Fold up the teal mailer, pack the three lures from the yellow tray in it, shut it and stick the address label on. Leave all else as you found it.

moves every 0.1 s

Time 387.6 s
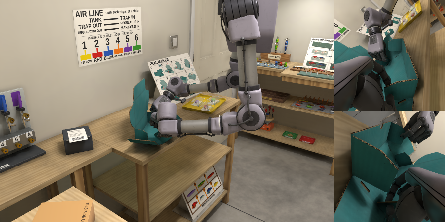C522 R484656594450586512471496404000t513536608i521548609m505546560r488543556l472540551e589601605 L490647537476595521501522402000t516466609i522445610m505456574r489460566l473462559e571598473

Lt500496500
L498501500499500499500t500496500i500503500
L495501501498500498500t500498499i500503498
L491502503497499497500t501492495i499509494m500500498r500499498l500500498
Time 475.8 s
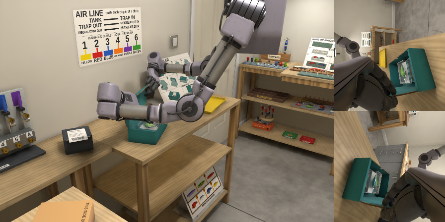C522 R472621603441569459557501418005t515535624i521551625m505558626r489540565l473538559e558588621 L455621536469570565410499457003t515464623i521450624m505443625r489460565l473462559e519590474

R508501495499511499500t503528488i499489494m500485492 L509501501502489499500t503474489i499510495m500515492l500500497
R513502491498516500500t503523490m500485492r500500497l500500498 L515502502502484499500t503477490m500515492r500500497
R516503488496520501500i499489495m500485492r500500497l500500498 L520503504503480499500r500500497l500500498
R517504485494520502500t503521491m500486493l500500498 L522504505505480499500i499510496m500514493l500500498
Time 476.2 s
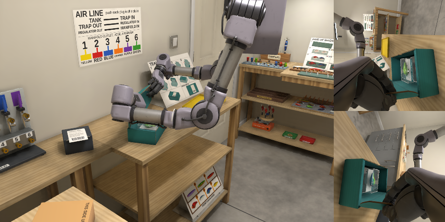C522 R477622599432568472536497407000t515538623i521550624m505554624r489540561l473538556e571594618 L461622537455568558422503437000t515462623i521450624m505446624r489460561l473462556e531595470

R516505483493519503500r500500497l500500498 L522505507507481500500t503479491i499511495r500500497l500500498
R514506482492518504500m500489494l500500498 L521506509509482500500
R513509482491517505500r500501497l500501498 L520508509511483500500m500511494r500499497l500499498
R511511482490516507500 L518510510513484501500
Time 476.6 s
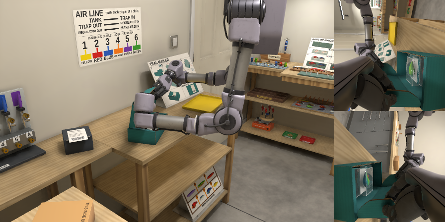C522 R482624593423561483511487401000t515539622i521551624m505553624r488541558l473539554e588598611 L469624540441561553441513420000t515461622i521450624m505447624r488459558l473462554e550599467

R511513482489514509500i499487494r500501498l500501498 L517513510514486503500
R512517488493506512500 L516516505512494507500i499513494r500499499l500499498
R513520493498497515500 L514519500509502512500
R512522497501493516500t502518493i499485493m500491495r500501499l500501499 L511521497506506515500
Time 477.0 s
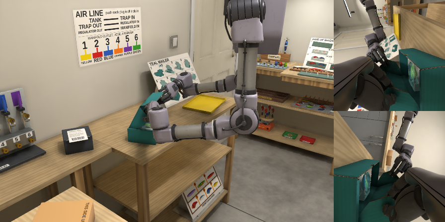C522 R487630589412544483510481402000t515540622i521552625m505552624r488542557l472539552e599600602 L475630541432545558444519420000t515460622i521448625m505447624r488458556l472461551e564600470

R511523497503493516500 L510522497505507516500t503481493i499515493r500499499l500499499
R509525497503494515500 L509523498505507515500
R506524497503494514500 L507523499504506514500
R503521498503495510500 L504519500502504511500
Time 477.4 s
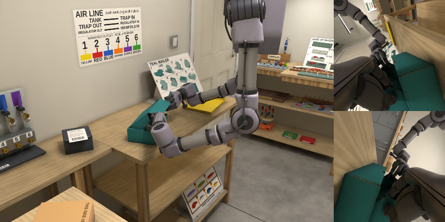C522 R491638588406526477520489403000t514540622i521552625m505553624r488543556l472540551e600600600 L478638540430526566434511426000t515461623i521448625m505447624r488457556l472460551e566600472

R501516498502497506500 L502514501501503507500
L501508501
R499505498501499500500
Rt506519493i499484492
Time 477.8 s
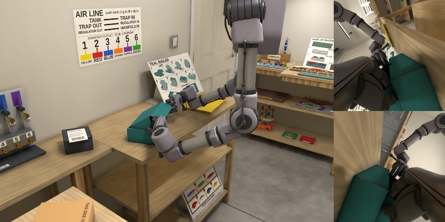C522 R491641588405522477522492403000t513540622i521552625m505553624r488543556l472540551e598600599 L479641540429522567433509426000t515461623i521448625m505448624r488457556l472460551e565600473

Li499516492m500509496
Rt504514495i499488495m500493497 Lt503485494i499512494m500507497
R499501499500499500500t501505498i500496498m500498499 L500500501500501500500t501495498i500504498m500502499
R500500500500500500500t499500500i500501500m500501500 L500499500500500500500t500501500i500499500m500500499
Rt500499500 Lm500499500
R500500500 Lt500501500i500499500
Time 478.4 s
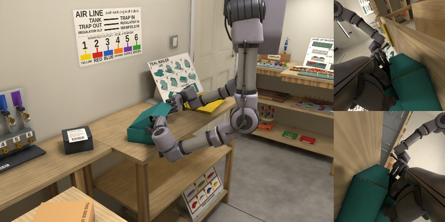C522 R491640588405522477521492403001t512538622i521554625m505554624r488543556l472540551e599600599 L479641540429522567433509426002t515463623i521447625m505446624r488457556l472460551e566600473

Rt500499500i500501500m500501500 Li500499500m500499500
Rt500497500i500503500m500503500 Lt500502500i500497500m500497500
Rt501492501i501510500m500509500r500499503l500499502 Lt500507500i501491500m500492500r500501503l500501502
Rt502488501i501511500m500510500r500498506l500498505 Lt501511501i501489501m500490501r500502506l500501504
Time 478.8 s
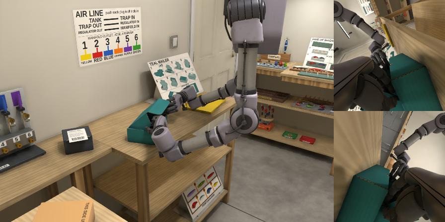C522 R491640588405523477522492403008t513534623i521557625m505558624r488542556l472540552e599600600 L478641540429523567433509426008t514466623i521443625m505443624r488458556l472460551e565600473

Rt502492501m500507501r500497507l501498506 Lt501510501m500492501r500502508l500501504
Rt501497501m500503501r500499506 Lt500504501l500501505
Rt501501501m500501501r500500504l500499503 Lt500499500m500498500r500500504l500501504
Rl500500502 Lt500497500l500501504
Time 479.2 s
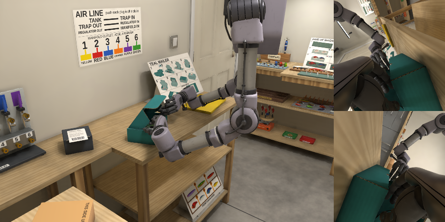C522 R491640588405522477522492403023t514527624i522566625m505565625r489540564l473538558e599600600 L479641540429523567433509426024t515474624i522435626m505435625r489460564l473462557e565600473

R500499500t501499500i500502500m500503500 Lt500499500i500498499m500498500r500500502
R502497499t500495500i501506500m500506500r500500501l500500501 L503497499t500504500i501495499m500495500
R506493499t500491500i501509500m500509500 L506493498t500508500i501491500m500492500
R515489497t500492500i501508500m500508500 L514489495t500511500i501489500m500490500
